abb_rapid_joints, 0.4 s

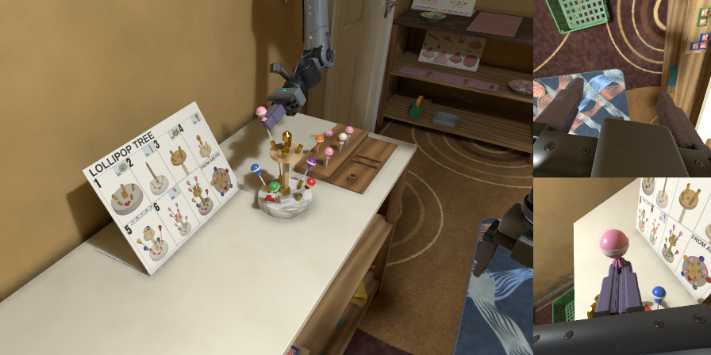R joints 22 68 -104 91 58 -6 -91, 385 -418 255, 90 17 -39, 5 -95 -30, 3. L joints 18 2 2 84 7 -102 -9, 535 285 308, 0 0 -100, 0 -100 0, 94. Torso joints 739. Base. Camera 1113 354 814, -56 -60 -57, -73 68 1
T_ROB_R: MoveAbsJ [22.1,68.2,-104.0,90.5,58.1,-6.2,-91.0], vmax, fine, tool0;
T_ROB_R: g_MoveTo 2.6;
T_ROB_L: MoveAbsJ [18.3,2.2,2.0,84.0,6.7,-102.4,-9.2], vmax, fine, tool0;
T_ROB_L: g_MoveTo 94.0;
Set_torso [739.0];
Set_base [0.0,0.0,0.0];

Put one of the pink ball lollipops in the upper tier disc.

T_ROB_R: MoveAbsJ [21.4,66.8,-103.9,89.0,58.3,-6.1,-90.4], vmax, fine, tool0;
T_ROB_R: g_MoveTo 0.0;
